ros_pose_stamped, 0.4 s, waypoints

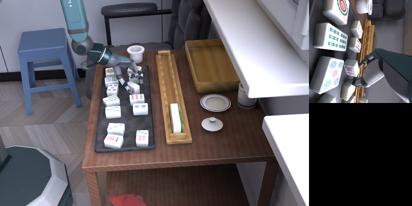R 621 116 46, 57 -38 -73, 56 83 0, 29, tips 15 16 125, 15 76 125, 6 44 74. Camera 930 -972 779, -17 79 -59, 98 19 -3
pose: {position: {x: 0.6207, y: 0.1164, z: 0.0458}, orientation: {x: 0.272, y: 0.889, z: -0.107, w: 0.352}}
gripper: {position: 0.0293}
thumb: {thumb_x: 0.0155, thumb_y: 0.0156, thumb_z: 0.1247}
index: {index_x: 0.0152, index_y: 0.0763, index_z: 0.1255}
middle: {middle_x: 0.0065, middle_y: 0.0436, middle_z: 0.0740}

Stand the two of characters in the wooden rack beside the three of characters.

pose: {position: {x: 0.6207, y: 0.1164, z: 0.0278}, orientation: {x: 0.267, y: 0.889, z: -0.110, w: 0.356}}
gripper: {position: 0.0203}
thumb: {thumb_x: 0.0155, thumb_y: 0.0203, thumb_z: 0.1246}
index: {index_x: 0.0153, index_y: 0.0705, index_z: 0.1251}
middle: {middle_x: 0.0065, middle_y: 0.0435, middle_z: 0.0729}
